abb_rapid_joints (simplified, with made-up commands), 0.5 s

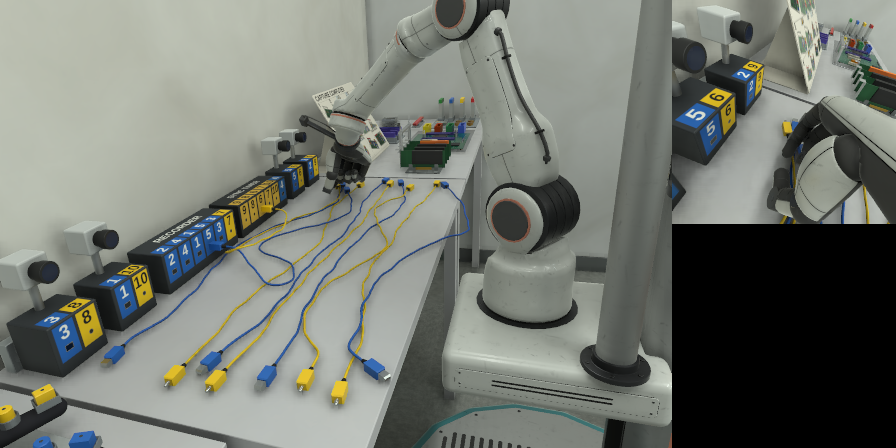R joints 34 16 109 -60 29 99, 585 -410 21, 37 0 -93, 0 -100 1, 7, tips 24 46 154, 25 88 157, 9 61 105, -14 57 94, -30 55 85. Torso joints 344. Base. Camera 86 826 429, 35 -87 -36, -94 -34 -8
MoveAbsJ [34.0,16.3,109.4,-60.0,28.9,98.9], v10, fine, tool0;
g_MoveTo 7.2;
Set_thumb [24.5,46.1,154.3];
Set_index [25.2,87.8,156.5];
Set_middle [8.8,61.4,105.1];
Set_ring [-14.0,57.0,94.2];
Set_little [-30.0,55.4,84.7];
Set_torso [344.2];
Set_base [0.0,0.0,0.0];

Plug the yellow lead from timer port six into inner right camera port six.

MoveAbsJ [31.6,17.6,105.9,-63.1,39.4,104.1], v30, fine, tool0;
g_MoveTo 7.6;
Set_thumb [24.3,46.1,154.4];
Set_index [25.4,87.3,156.9];
Set_middle [8.9,61.7,104.6];
Set_ring [-14.0,57.1,93.5];
Set_little [-29.6,55.3,84.9];
Set_base [-0.1,0.0,0.0];
